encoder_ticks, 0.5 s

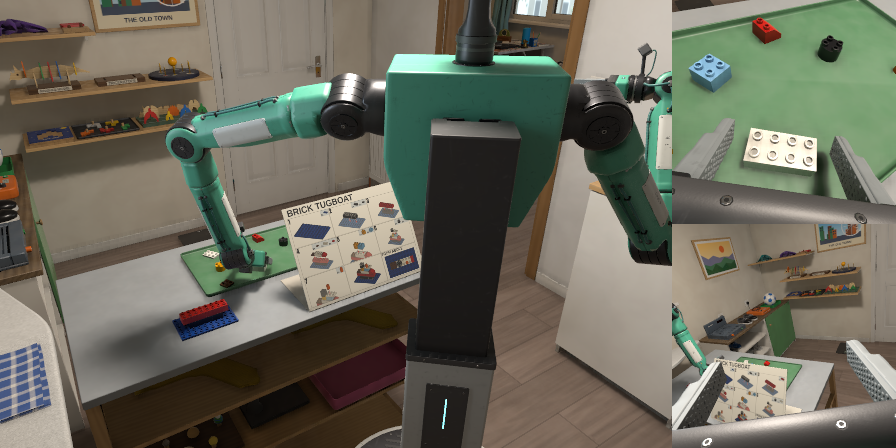R joints 13 32 30 129 -67 84 -26, 429 -289 1396, 34 94 -7, 94 -34 -2, 110. L joints 25 78 -104 89 -73 -47 -16, 346 596 836, 82 4 -58, 5 -100 0, 88. Torso joints 856. Base. Camera -1009 79 1700, 87 16 -46, 18 -98 -1
2198,2410,2395,3514,1290,3007,1751,110,2329,2930,860,3057,1217,1518,1868,88,856,0,0,2048

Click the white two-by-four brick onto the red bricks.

2198,2410,2395,3514,1290,3007,1751,110,2324,2915,860,3037,1214,1515,1876,48,856,0,0,2048
